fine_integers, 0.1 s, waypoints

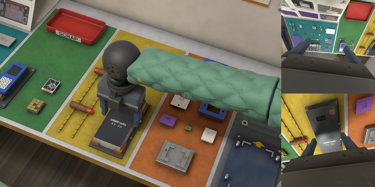R 582 97 43, 1 0 -100, 13 -99 0, 80. L 676 605 303, 0 0 -100, 0 -100 0, 110. Camera 6 -255 932, 57 30 -76, 51 -86 5
58208,9723,4286,-31334,-2106,-89,7998,67648,60477,30305,31407,3,-23,11000

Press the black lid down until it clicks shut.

58298,9678,5140,-31349,-1902,-92,4598,67699,60458,30296,31415,4,-13,11000
